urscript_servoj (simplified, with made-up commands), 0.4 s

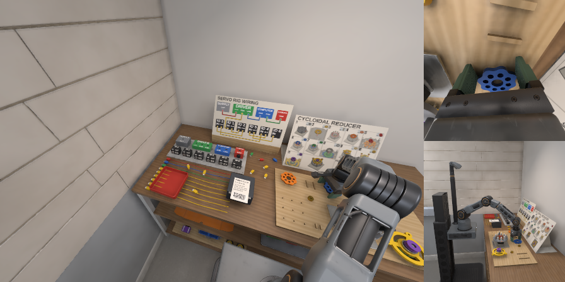R joints 26 53 73 0 53 -135, 569 -243 24, 0 0 -100, 94 33 0, 74. Torso joints 463. Base. Head 18 42. Camera 20 192 697, 71 23 -67, 31 -95 0
servoj([0.4456, 0.9333, 1.2777, 0.0003, 0.9326, -2.3558])
rq_move(53)
set_torso([0.463])
set_base([0.000, 0.000, 0.0000])
set_head([0.3128, 0.7333])

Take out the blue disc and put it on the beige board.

servoj([0.4455, 0.9327, 1.2773, -0.0001, 0.9339, -2.3551])
rq_move(26)
set_base([0.000, 0.000, 0.0005])
